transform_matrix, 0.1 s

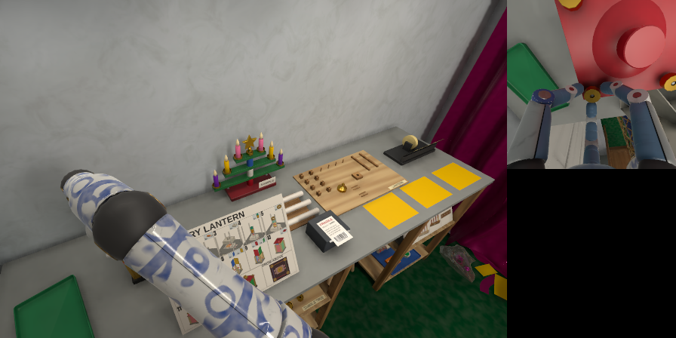R 569 285 202, 0 0 -100, -65 -76 0, 30, tips 0 -22 146, 20 12 147, -20 12 146. Base. Camera 16 113 857, 68 -34 -65, -45 -89 0
matrix: 0.756 -0.654 -0.004 0.569 -0.654 -0.756 0.001 0.285 -0.003 0.002 -1.000 0.202; gripper: 0.030; thumb: 0.000 -0.022 0.146; index: 0.020 0.012 0.147; middle: -0.020 0.012 0.146
base: 0.000 0.000 0.000

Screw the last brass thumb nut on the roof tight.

matrix: 0.795 -0.607 -0.004 0.569 -0.607 -0.795 0.000 0.285 -0.003 0.002 -1.000 0.202; thumb: 0.000 -0.022 0.147
